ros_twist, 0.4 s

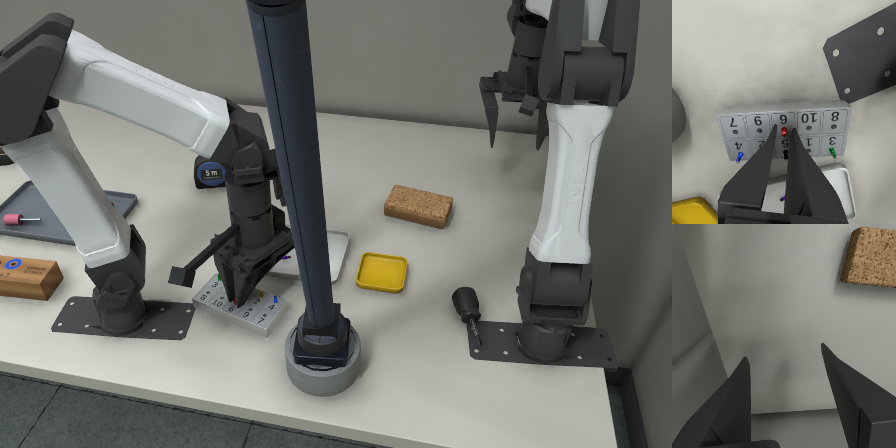R 397 -295 122, -1 1 -100, 1 100 1, 75. L 84 136 32, -2 1 -100, 61 79 -1, 16. Camera -466 -58 647, 76 7 -64, 8 -100 0

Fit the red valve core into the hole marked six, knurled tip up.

right_twist: {linear: {x: 0.000, y: 0.000, z: 0.000}, angular: {x: 0.00, y: 0.00, z: 0.00}}
right_gripper: {position: 0.075}
left_twist: {linear: {x: 0.000, y: -0.001, z: 0.031}, angular: {x: 0.00, y: 0.00, z: 0.00}}
left_gripper: {position: 0.016}
